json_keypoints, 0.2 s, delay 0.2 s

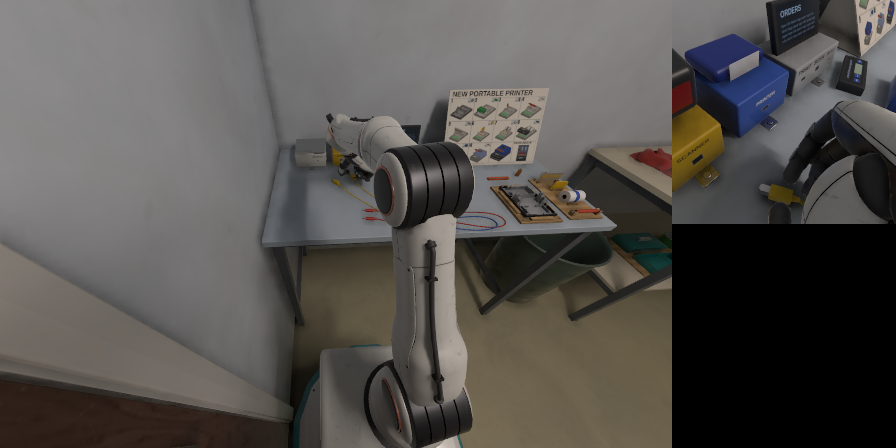R 792 50 29, 34 26 -91, 35 -93 -13, 11, tips 24 45 155, 25 91 157, 9 62 105, -14 57 93, -30 56 85. Base. Camera 21 153 562, 68 -4 -73, -5 -100 0
{"arm": {"points": [751.1, 18.8, 137.3, 786.2, 63.7, 30.6, 797.0, 35.3, 26.6], "thumb": [24.4, 44.7, 154.8], "index": [24.6, 91.3, 157.3], "middle": [9.1, 62.1, 105.1], "ring": [-13.8, 56.9, 93.4], "little": [-30.4, 55.5, 84.8]}, "base": [0.0, 0.0, 0.000]}

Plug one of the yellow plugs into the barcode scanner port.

{"arm": {"points": [759.1, 2.8, 130.9, 792.6, 46.4, 23.6, 801.9, 26.3, 20.7], "thumb": [24.4, 51.7, 154.8], "index": [24.6, 88.3, 157.3], "middle": [9.1, 62.2, 105.2], "little": [-30.1, 55.7, 84.8]}, "base": [0.0, 0.1, 0.000]}
